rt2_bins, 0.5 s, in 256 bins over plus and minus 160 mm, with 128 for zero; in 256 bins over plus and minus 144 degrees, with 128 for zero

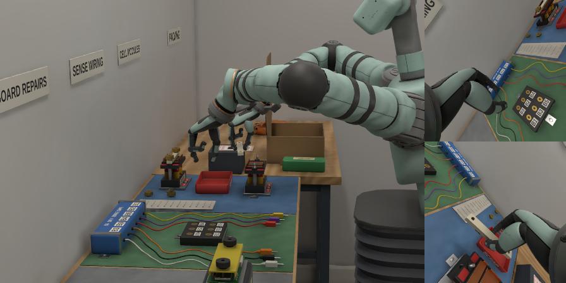R 533 -168 150, 1 0 -100, 97 23 2, 7, tips 13 26 104, 13 53 105, 6 37 53. L 543 198 201, 0 0 -100, -99 17 0, 16, tips 12 -19 104, 13 -59 105, 5 -36 62. Base. Camera 117 1769 588, 24 -95 -21, -97 -25 -2

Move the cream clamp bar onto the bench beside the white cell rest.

0 128 128 128 128 128 128 238 128 128 128 129 127 127 128 128 128 128 128 128 128 128 128 204 128 128 128 128 128 128 128 128 128 128 128 129
